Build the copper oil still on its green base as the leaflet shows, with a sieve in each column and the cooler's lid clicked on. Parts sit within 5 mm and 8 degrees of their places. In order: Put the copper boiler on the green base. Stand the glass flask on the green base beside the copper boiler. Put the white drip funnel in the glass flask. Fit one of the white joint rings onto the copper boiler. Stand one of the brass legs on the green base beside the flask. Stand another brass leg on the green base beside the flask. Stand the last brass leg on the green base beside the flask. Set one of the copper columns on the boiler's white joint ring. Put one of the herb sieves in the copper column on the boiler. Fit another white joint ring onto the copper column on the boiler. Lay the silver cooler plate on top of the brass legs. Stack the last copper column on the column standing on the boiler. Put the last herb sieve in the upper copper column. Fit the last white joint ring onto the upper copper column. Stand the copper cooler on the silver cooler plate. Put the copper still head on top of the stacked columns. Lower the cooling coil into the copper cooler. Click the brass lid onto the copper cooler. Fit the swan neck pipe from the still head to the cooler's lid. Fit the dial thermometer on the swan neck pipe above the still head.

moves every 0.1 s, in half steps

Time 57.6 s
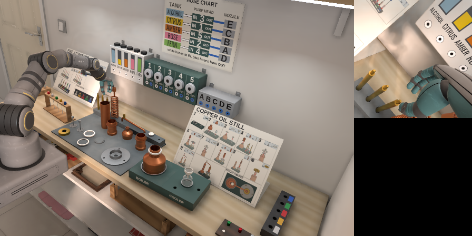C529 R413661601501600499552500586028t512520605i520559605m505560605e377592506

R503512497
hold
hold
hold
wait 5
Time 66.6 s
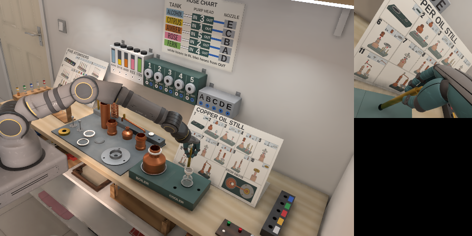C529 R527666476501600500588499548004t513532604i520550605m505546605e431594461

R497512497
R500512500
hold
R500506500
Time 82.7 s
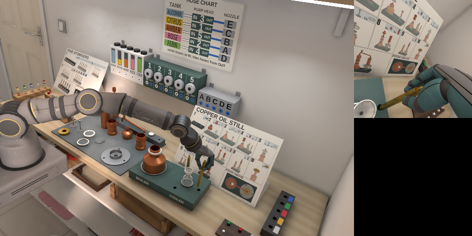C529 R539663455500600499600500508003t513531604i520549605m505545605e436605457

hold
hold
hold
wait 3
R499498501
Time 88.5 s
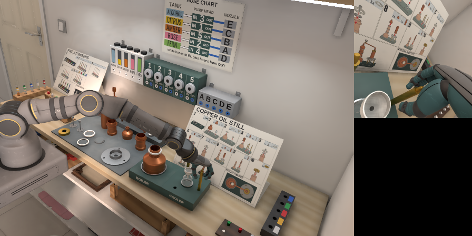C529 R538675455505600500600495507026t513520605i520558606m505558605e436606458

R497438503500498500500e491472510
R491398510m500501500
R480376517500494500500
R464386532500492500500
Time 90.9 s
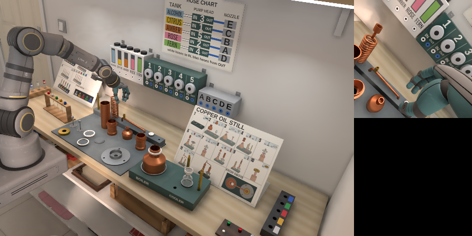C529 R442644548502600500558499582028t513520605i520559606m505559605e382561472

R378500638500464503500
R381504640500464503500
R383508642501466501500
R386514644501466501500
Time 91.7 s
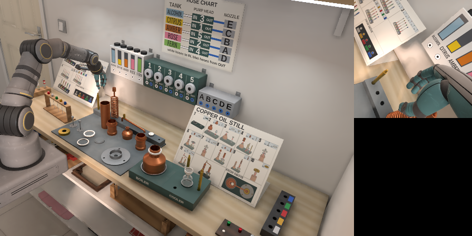C529 R406649594501600500523500597028t513520605i520559606m505559605e378577496

R429564637501470501500
R450572605501476501500
R472572568501484501500
R488552535
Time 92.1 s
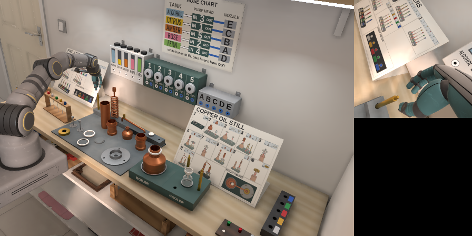C529 R398660611500600499511501599028t513520605i520559606m505559605e379598509

R497530516
hold
hold
hold
hold
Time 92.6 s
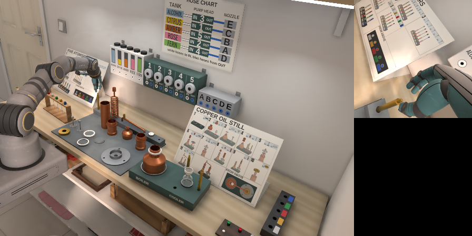C529 R398662612500600500510500599028t513520605i520559606m505559605e380603510

hold
hold
R504498498
hold
R504498498
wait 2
R503516497
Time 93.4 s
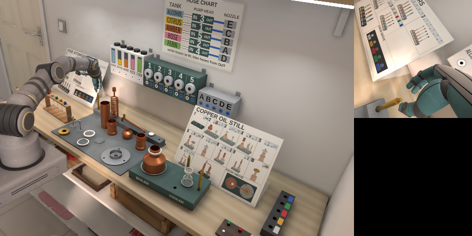C529 R398662612500600500510500599028t513520605i520559606m505559605e380603510

R501536499
R501554499
R501562499
R501560499
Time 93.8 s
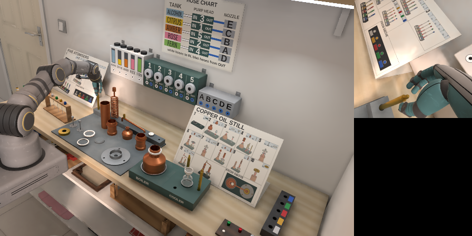C529 R398669612500600500510500599028t513520605i520559606m505559605e381606511

R501556499
R501538499
hold
hold
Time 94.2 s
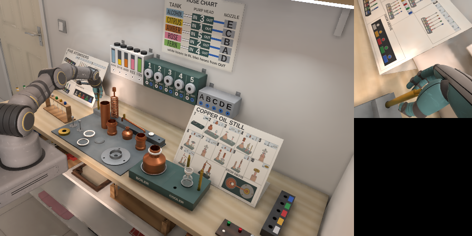C529 R398676612500600500510500599028t513520605i520559606m505559605e381610511

hold
hold
hold
Rt500506500i500494500m500495500
hold
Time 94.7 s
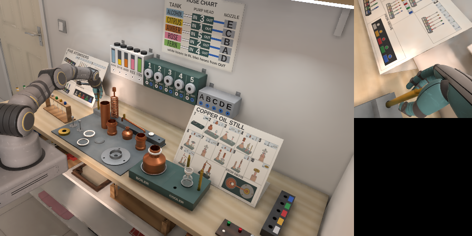C529 R398677612500600500510500599023t513522605i520557606m505557605e381610511

Rt500506500i500493500m500495500
Rt500506500i500493500m500495500
Rt500505500i500493500m500495500
Rt500505500i500493500m500495500
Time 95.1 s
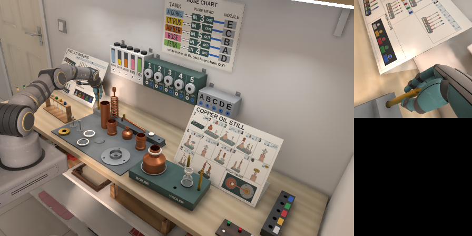C529 R398677612500600500510500599011t513528605i520550606m505552605e381610511

Rt500506500i500493500m500495500
Rt500501499i499498499m500495500
Rt500500499m500495500
Rt501507498i499494498m500499499
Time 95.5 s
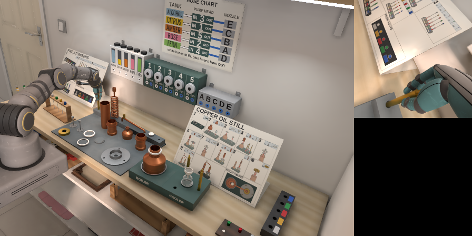C529 R398677612500600500510500599007t512528605i520547606m505547606e381610511

Rt501512497i499493498m500499498
Rt501513496
Rt501511497m500497498
Ri498494498m500495498
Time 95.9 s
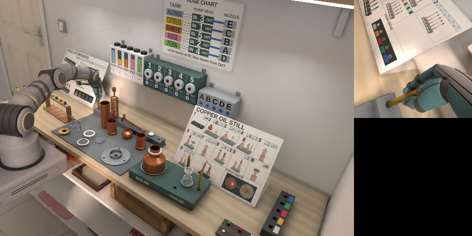C529 R398677612500600500510500599004t512531604i521545606m505549605e381610511

hold
hold
R503474500t502510497
R503446500i498494498
R503416500
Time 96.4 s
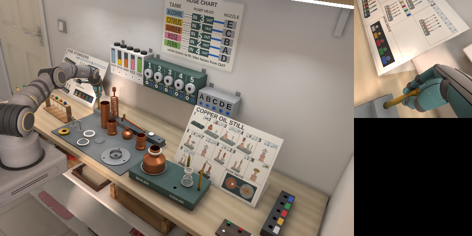C529 R398674612500600500510500599004t512531605i521545606m506549605e381608511

R503394497t502511497i498493498
R506370490t502512496m499494497
R513348482500502500500i498492497
R525334466500506500500t503512496
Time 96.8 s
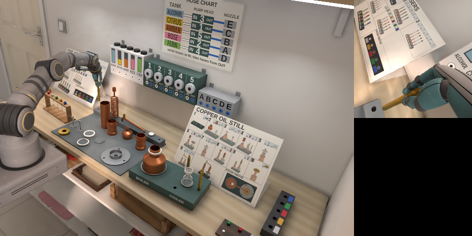C529 R399652611500600500511500599003t512531605i521544606m505549605e381599509

R538332451500510500500
R554344427499512501500
R567358410499516501500
R582384389499520501500e495394418
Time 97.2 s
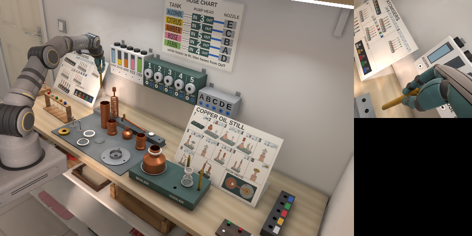C529 R407628600500600500517500598003t512531605i521544606m505548605e381583501

R593410374499522499500
R604442362499524499500
R610468354500526500500
R611492350499526501500
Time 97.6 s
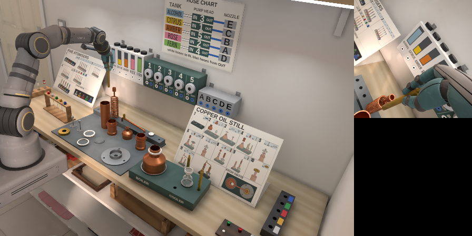C529 R423619579500600501530499595003t512531605i521544606m505548605e380568486

R611508350499526501500
R611520350497526500500
R610526352497526500500
R610530352497526500500
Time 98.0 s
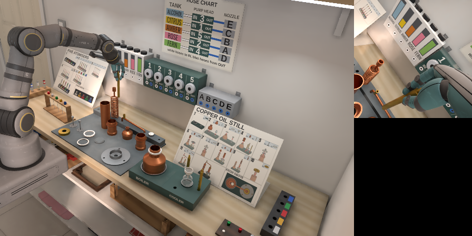C529 R440622556500600500543500590003t512531605i521544606m505548605e382561473

R610530352499526499500
R609528353500526500500
R609524353500526500500
R610520352499526501500
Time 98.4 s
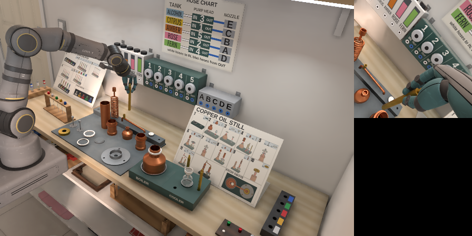C529 R458626532500600501556500583003t512531605i521544606m505548605e384559465

R610516352497526500500
R610512352499526499500
R610510352499526499500
R610510352500526500500
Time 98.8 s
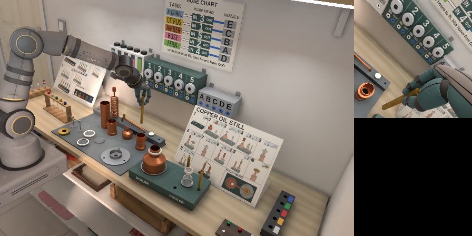C529 R475629509500600500567500574003t512531605i521544606m505548605e389559462

R612512353500526500500e550518510
R610518354500526500500
R609526356499526499500
R606540356499526499500
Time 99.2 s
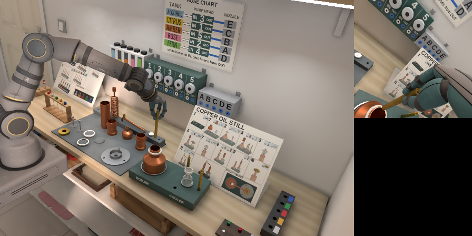C529 R492632486500600500577500564003t512531605i521544606m505548605e398562463

R602554361499524499500
R597576367500524500500
R590596377501522499500
R579616393501520499500
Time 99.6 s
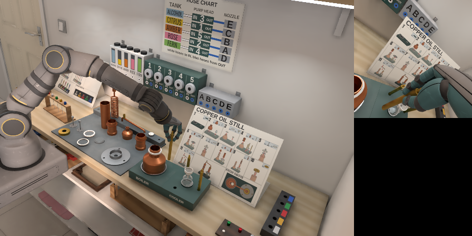C529 R506641468499600500583501555003t512531605i521544606m505548605e412571462

R565628411500516497500
R543620439
R525602466499506499500e547554489
R510566485
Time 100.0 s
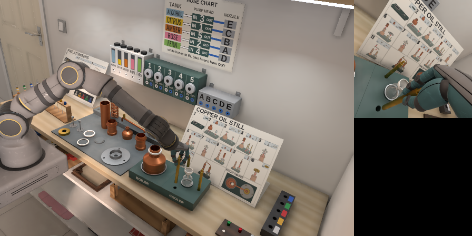C529 R515662455500600500587500549003t512531605i521544606m505548605e424581458

hold
hold
hold
hold
hold
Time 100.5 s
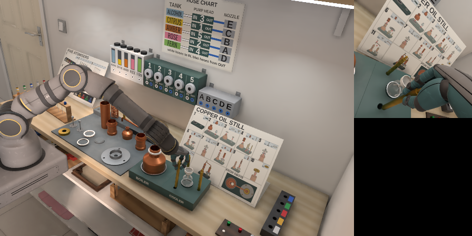C529 R515665455500600500587500549003t512531605i521544606m505548605e426584458

hold
hold
R497500503
hold
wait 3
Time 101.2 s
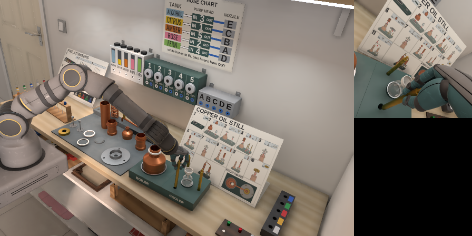C529 R515665455500600500587500549003t512531605i521544606m505548605e425583458

hold
R500502503503500500500
hold
R499504504506500500500
R499504501
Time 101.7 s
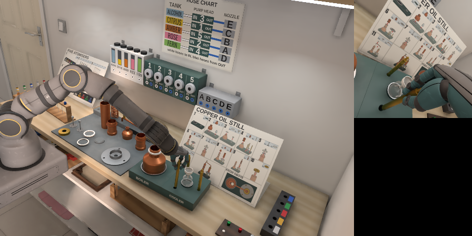C529 R515666456500600501587499549003t512531605i521544606m505548605e426584458

R499506501
R500506500i498494498m500493497
R500508500
R500506500
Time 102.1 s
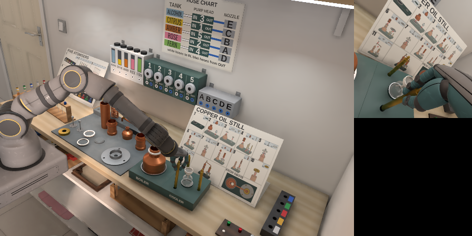C529 R515667456500600502587499549003t513531605i521544606m505548605e426584457

R499506501
R499506501
R499506501
R500506500
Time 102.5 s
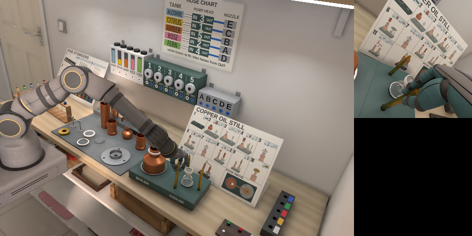C529 R514668456500600502587499549003t513531605i521544606m505548605e426584457

hold
R501506501
R500508503
R499512501
